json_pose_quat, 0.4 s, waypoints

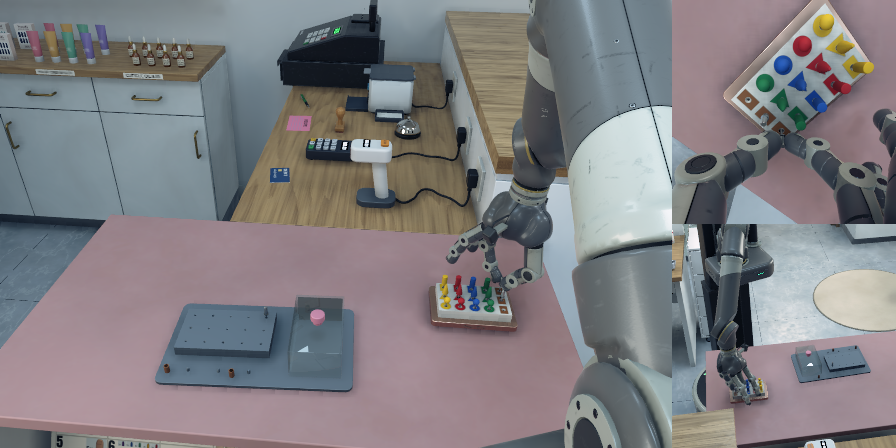R 619 -244 70, 6 3 -100, 91 42 6, 1, tips 0 -15 175, 30 94 176, 0 10 178, -30 95 176. Base. Camera -74 253 697, 81 -21 -55, -24 -97 1
{"arm": {"position": [0.619, -0.244, 0.070], "rotation": [0.017, 0.539, 0.841, 0.028], "gripper": 0.001, "thumb": [0.000, -0.015, 0.175], "index": [0.030, 0.094, 0.176], "middle": [0.000, 0.010, 0.178], "ring": [-0.030, 0.095, 0.176]}, "base": [0.000, 0.000, 0.000]}

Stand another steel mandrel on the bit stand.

{"arm": {"position": [0.618, -0.245, 0.063], "gripper": 0.000, "thumb": [0.000, -0.008, 0.172], "middle": [0.000, -0.002, 0.173], "ring": [-0.030, 0.096, 0.176]}}
